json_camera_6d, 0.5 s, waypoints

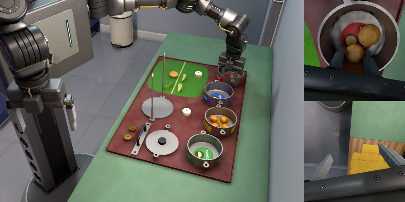R -247 57 715, 0 77 64, 100 -1 2, 110. L 360 -106 1436, -1 76 64, 87 33 -37, 43. Base. Camera 867, 1 -77 -64
{"right": {"position": [-0.247, 0.057, 0.715], "rotation": [-0.024, -0.642, 0.766, 1.000, -0.012, 0.021], "gripper": 0.110}, "left": {"position": [0.360, -0.106, 1.436], "rotation": [0.498, -0.554, 0.667, 0.867, 0.331, -0.373], "gripper": 0.043}, "base": [0.000, 0.000, 0.000]}

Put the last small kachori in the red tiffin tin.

{"right": {"position": [-0.247, 0.057, 0.715], "rotation": [-0.024, -0.642, 0.766, 1.000, -0.012, 0.021], "gripper": 0.110}, "left": {"position": [0.361, -0.104, 1.437], "rotation": [0.498, -0.554, 0.667, 0.867, 0.331, -0.372], "gripper": 0.058}, "base": [0.000, 0.000, 0.000]}
